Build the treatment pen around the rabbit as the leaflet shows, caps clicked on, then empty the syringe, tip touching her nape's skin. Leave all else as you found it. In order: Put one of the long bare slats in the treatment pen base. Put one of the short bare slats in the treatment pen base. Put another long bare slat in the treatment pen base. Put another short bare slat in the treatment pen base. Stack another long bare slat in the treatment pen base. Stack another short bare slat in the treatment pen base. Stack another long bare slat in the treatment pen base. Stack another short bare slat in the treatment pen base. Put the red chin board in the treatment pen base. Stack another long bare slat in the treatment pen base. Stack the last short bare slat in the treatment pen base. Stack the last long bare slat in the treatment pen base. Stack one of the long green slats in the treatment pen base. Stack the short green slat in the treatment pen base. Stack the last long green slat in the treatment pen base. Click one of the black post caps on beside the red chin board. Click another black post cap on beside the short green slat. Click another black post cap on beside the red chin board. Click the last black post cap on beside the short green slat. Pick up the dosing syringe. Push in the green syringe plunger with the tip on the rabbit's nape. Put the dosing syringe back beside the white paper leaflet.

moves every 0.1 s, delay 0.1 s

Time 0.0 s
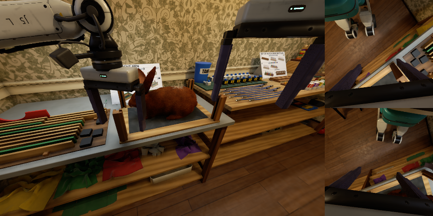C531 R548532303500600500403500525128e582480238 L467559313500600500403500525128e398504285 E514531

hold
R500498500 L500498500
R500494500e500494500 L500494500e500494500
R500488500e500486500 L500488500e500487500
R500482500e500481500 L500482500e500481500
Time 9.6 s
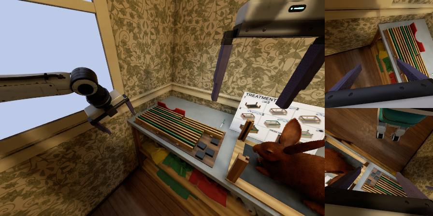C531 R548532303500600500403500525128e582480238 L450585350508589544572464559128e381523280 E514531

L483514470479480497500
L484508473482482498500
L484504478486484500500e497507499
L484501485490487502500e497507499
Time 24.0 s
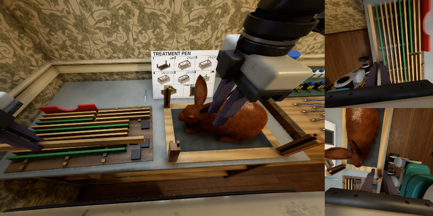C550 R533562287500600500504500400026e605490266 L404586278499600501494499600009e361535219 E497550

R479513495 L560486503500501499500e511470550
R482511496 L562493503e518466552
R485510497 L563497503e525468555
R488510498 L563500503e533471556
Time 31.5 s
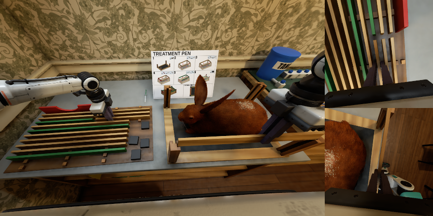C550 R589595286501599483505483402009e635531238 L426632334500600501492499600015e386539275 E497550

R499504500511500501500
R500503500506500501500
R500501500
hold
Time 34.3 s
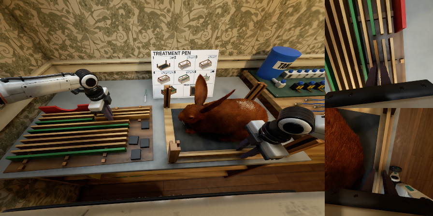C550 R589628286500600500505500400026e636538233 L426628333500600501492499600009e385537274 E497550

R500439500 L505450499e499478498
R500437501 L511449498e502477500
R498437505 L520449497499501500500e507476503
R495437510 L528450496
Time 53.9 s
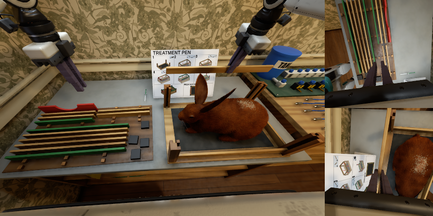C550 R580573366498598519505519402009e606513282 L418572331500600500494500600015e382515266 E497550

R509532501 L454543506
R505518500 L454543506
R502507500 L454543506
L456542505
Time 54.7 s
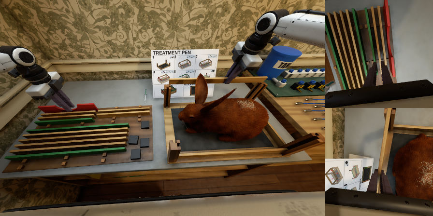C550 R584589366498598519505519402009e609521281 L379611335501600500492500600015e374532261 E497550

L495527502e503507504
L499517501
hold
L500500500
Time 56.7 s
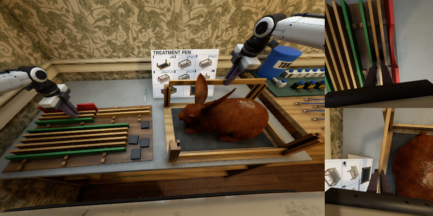C550 R584591365498598519504519402009e609520281 L377626336500600501492499600015e376539263 E497550

L500509500
R501501500500500499500 L500509500
R501501499 L500508500
R501501499499499499500 L500506500
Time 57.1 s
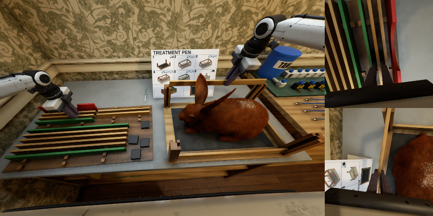C550 R585592365499598519504519402009e609521281 L377631336500600501492499600015e376541264 E497550

R501501500494500499500 L500503500
R500502501489500499500
R500505501488500499500
R500506501489500499500
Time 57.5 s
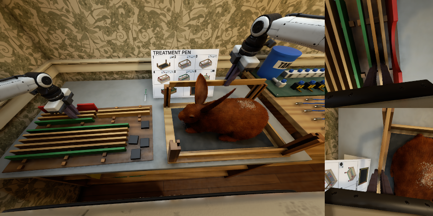C550 R585593365499600510505510401009e604521286 L377632336500600501492499600015e377541264 E497550

L500500500
hold
hold
R500509500 L500500500500500500485
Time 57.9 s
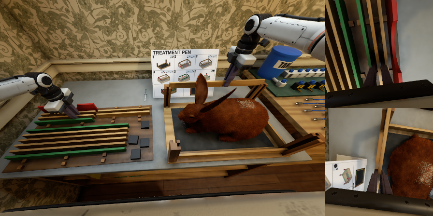C550 R585594365500600500505500400009e596524291 L377633336500600501492499600015e377541264 E497550

R500520500 L500500500
R500534500
R500543500e498518505
R500548500e496520505 L500500500
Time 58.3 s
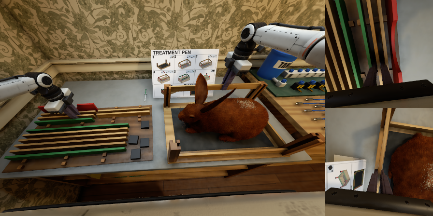C550 R585603365501600500505500400009e597528292 L377633336500600501492499600015e377541264 E497550

R500547500e495523503 Le501499500
R500543500500500500500e494522503
R500536500
R500526500
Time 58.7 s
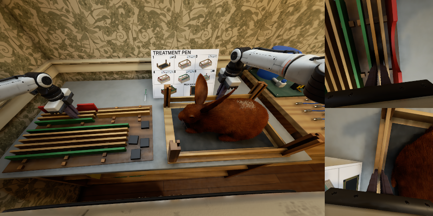C550 R585624365500600499505499400009e594537293 L377633336500600501492499600009e377541264 E497550

R500514501
R500506500
hold
hold
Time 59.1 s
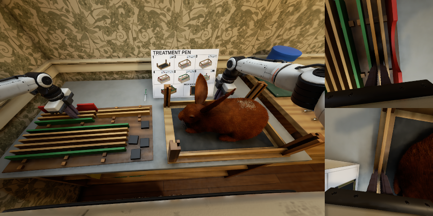C550 R585631365500600500505500400009e592542294 L377633336500600501492499600009e377541264 E497550

R500502500500500500517
hold
hold
hold
R500499500
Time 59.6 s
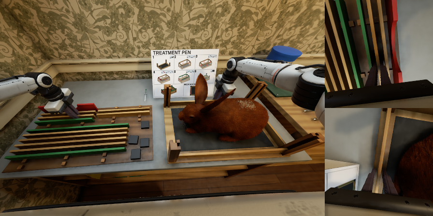C550 R585632365500600500505500400026e592542294 L377633336500600501492499600009e377541264 E497550

hold
R500495500 L500495500
R500488500 L500486500
R500474500 L500470500
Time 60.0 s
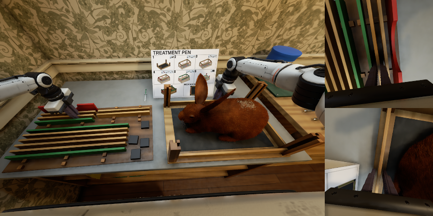C550 R585631365500600500505500400026e593541294 L377632336500600501492499600009e376541264 E497550

R500457500 L500454500
R500446499e507471496 L510451498500503500500e494478494
R500442499e503469497 L527459495500509500500e495479493
R500441500e499470498 L542470492501514499500e496486494
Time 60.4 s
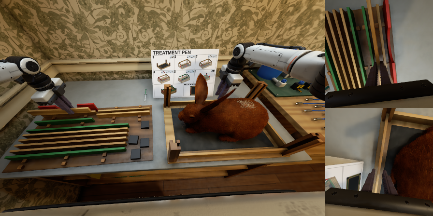C550 R585614365500600500505500400026e596532292 L378615336500600502494498600009e374534261 E497550

R501440500 L554478490501518498500e498490495
R500440500 L561482489501520498500
R500444500 L564484489502520498500
R500455500 L564484489502520498500
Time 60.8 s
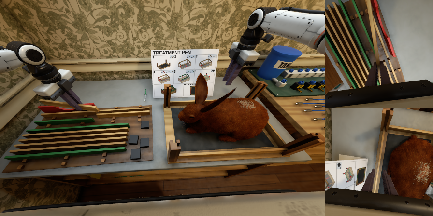C550 R585587365500600500505500400026e596520291 L401604332502600504519496598009e373529259 E497550

R499469500 L564484489501521498500
R500483500 L564484489501521498500e514489517
L564484489502520498500
L563484488502520498500
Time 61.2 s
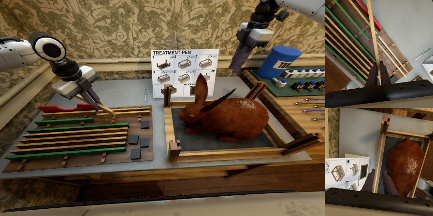C550 R585572365500600500505500400026e592515291 L429596327506600506549492587009e378526265 E497550

R500500500 L563484488501521498500
L563484489502522497500e527490524
L563485488502523497500e529489523
L562487487502523498500e532491523
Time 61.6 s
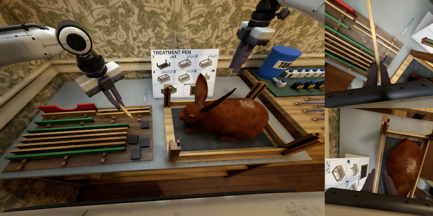C550 R585572365500600500505500400026e592514291 L457589321510599506574489567009e388522275 E497550

L561491485502522498500e534494522
L561494483503523497500e536495520
L562498480503525497500
L557501481502524498500
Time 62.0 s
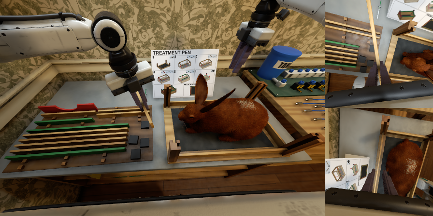C550 R585572365500600500505500400026e592515291 L481585316514599505590485541009e404518285 E497550

L547503485502521498500
L535506490502515498500
L524510495
L514509499
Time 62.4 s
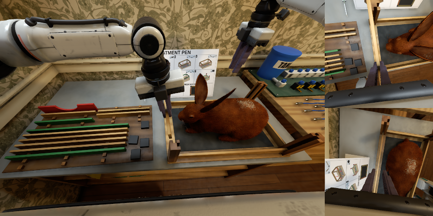C550 R585572365500600500505500400026e592515291 L505587308518598503598482505009e419520291 E497550

hold
hold
hold
L500500500
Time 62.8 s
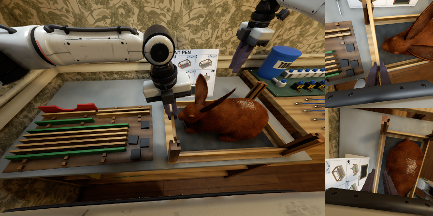C550 R585572365500600500505500400026e592515291 L509589307519598503598481505009e423522292 E497550

L500501500
L500503501
L500504501500500499500e500500500
L500506501e500500500
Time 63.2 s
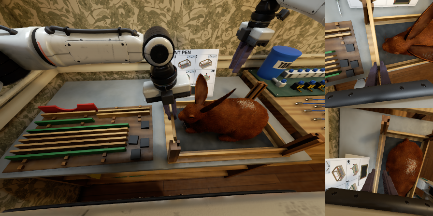C550 R585572365500600500505500400026e592515291 L509590308519598503598481505009e423522292 E497550

L499505500501501500500
L497504499
L497502498500501500500
L500502497499500500500
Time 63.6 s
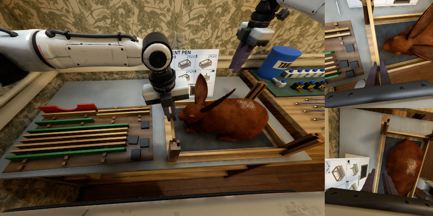C550 R585572365500600500505500400026e592515291 L508592308519598503598481504009e422522292 E497550

L501502496
L501501498499500500500
L500501499499499500500
L499500499499498500500
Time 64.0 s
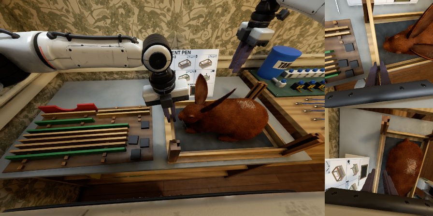C550 R585572365500600500505500400026e592515291 L509593307519598502598481504009e422523292 E497550

L499501500499499503500
L501501500498500508500
L501503501499500512500
L501504501500500512500
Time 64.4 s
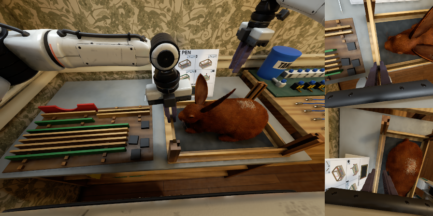C550 R585572365500600500505500400026e592515291 L508593307513599500599487506009e426522293 E497550

L500504500500500509500
L500502500
hold
hold
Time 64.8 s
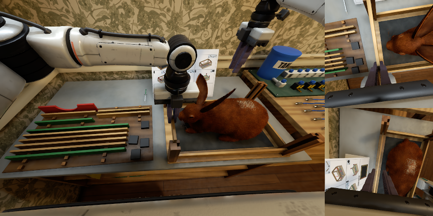C550 R585572365500600500505500400026e592515291 L509595307500600500600500506009e435521294 E497550

hold
L500509500
L500521500
L500534500e502513502
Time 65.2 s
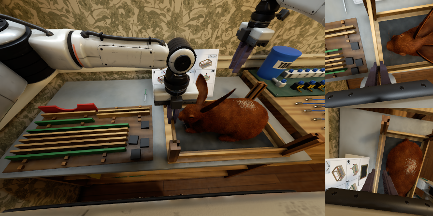C550 R585572365500600500505500400026e592515291 L509598307501600500600499506009e435522294 E497550

L500543500
L500547500
L500547500
L500543500
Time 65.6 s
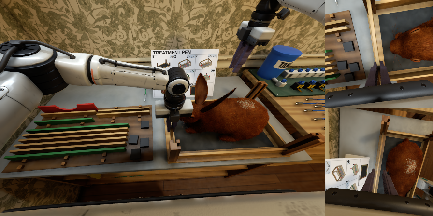C550 R585572365500600500505500400026e592514291 L509616307500600500600500506009e436530295 E497550

L500537500
L500525500e505511500
L500514500
L500506500
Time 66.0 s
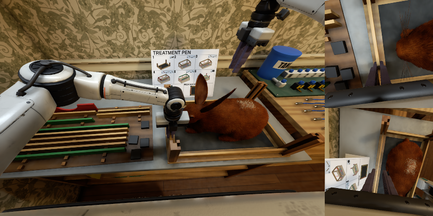C550 R585572365500600500505500400026e592515291 L509631307501600500600499506009e438539295 E497550

hold
hold
L500502500500500500510
R500500500 L500502500500500500506
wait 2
